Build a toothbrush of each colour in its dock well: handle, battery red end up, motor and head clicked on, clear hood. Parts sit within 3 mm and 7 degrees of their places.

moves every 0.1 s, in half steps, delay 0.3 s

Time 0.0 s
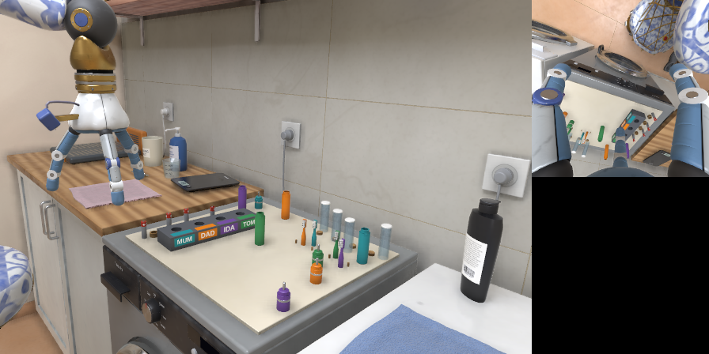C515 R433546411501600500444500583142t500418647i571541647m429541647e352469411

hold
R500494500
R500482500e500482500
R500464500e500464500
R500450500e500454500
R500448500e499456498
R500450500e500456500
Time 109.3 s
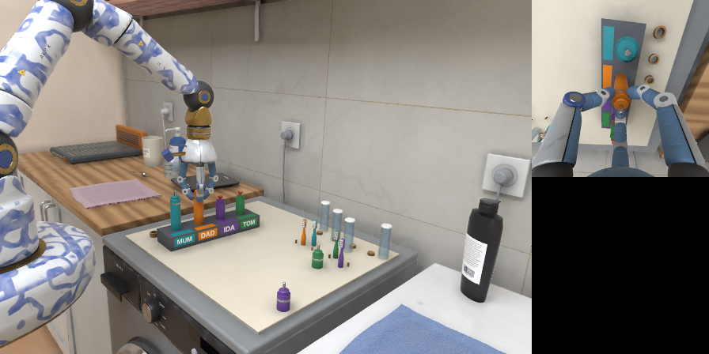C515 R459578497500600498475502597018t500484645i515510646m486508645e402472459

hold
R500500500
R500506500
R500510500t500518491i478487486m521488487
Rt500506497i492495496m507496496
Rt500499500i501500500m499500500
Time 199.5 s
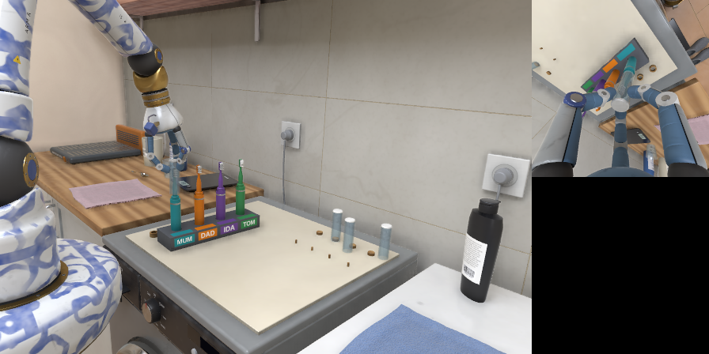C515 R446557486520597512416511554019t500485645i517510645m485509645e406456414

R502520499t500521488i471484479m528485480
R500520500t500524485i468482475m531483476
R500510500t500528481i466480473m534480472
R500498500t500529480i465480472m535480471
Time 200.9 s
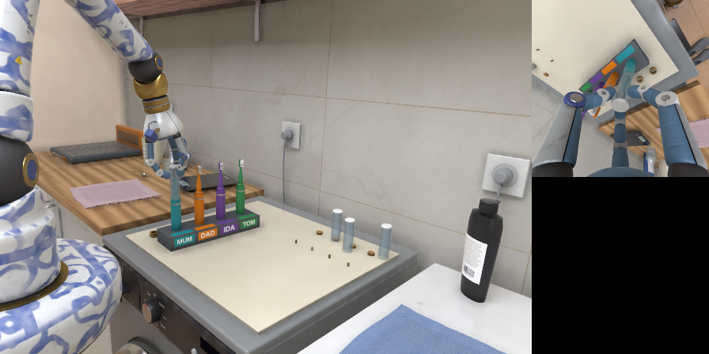C515 R446559486520597512416511554022t500483646i518511646m483509645e406456414

Rt500493500i505503500m495503500
Rt500488500i509505500m491505501
Rt500490501i507504501
Rt500495501i503501501m496502501
hold
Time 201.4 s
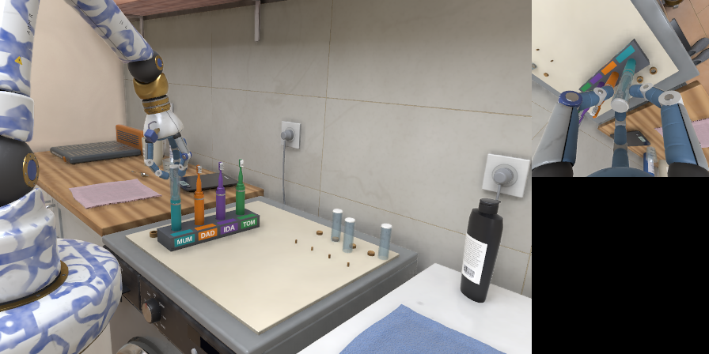C515 R446559486520597512416511554034t500476646i523513646m479512645e406456415

Rm500500501
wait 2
R501482502
R501464502
R503450501
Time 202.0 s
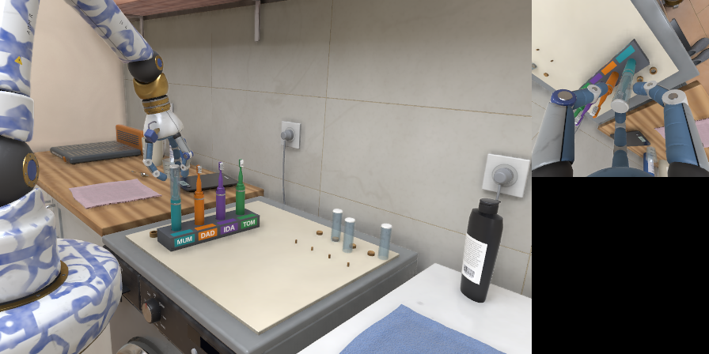C515 R446559486520597512416511554043t500471646i526514647m475515647e406456415

R513448499i499500500m501499500
R540460497500504500500t500501500
R571476496502508499500m501500500
R592494495502512499500
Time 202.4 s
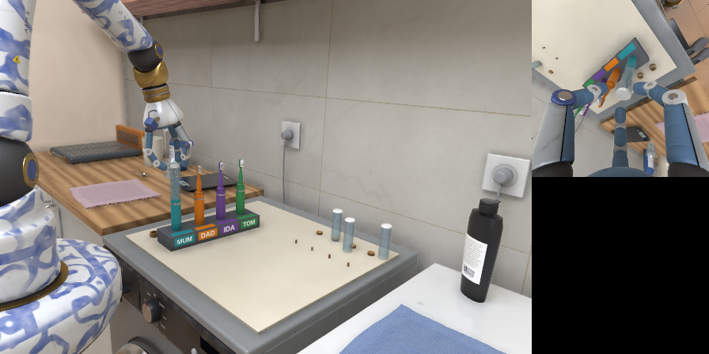C515 R447550486520597512416511554042t500471646i526514647m475515647e407455410

R605506494502512499500
R609516492502512499500
R611520493502512499500e534524546
R609522494502514499500e537528547
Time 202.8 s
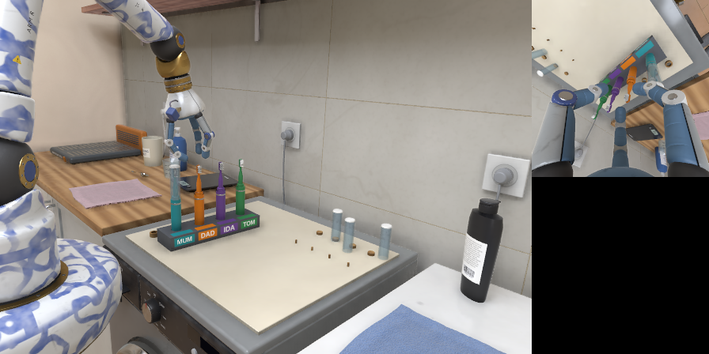C515 R464548485521597512421510560041t500472646i525514647m476514647e411456414

R607524493502514499500e545532545
R607528493502512499500
R607530493504512498500
R607532493504512498500
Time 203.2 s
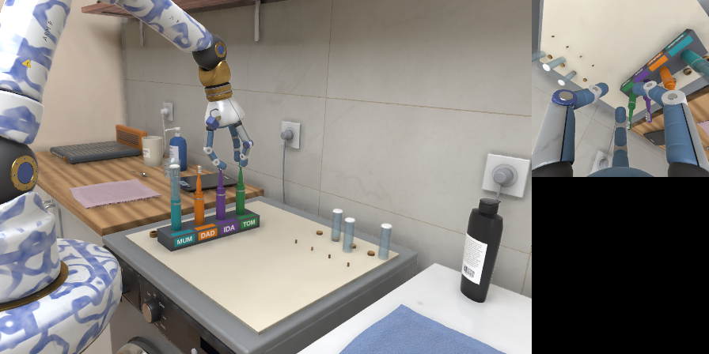C515 R490553483522597510427510568041t500472646i525514647m476514647e420462424

R606532491504512498500
R605532494502512499500
R605534494502512499500
R605536494504512498500
